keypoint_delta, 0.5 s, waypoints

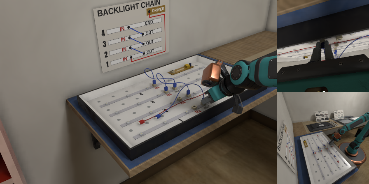R 231 507 821, -39 72 57, -83 0 -56, 12. Camera 554, -3 48 88, 100 7 0

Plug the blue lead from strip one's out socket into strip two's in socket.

R499499501515502507490503490
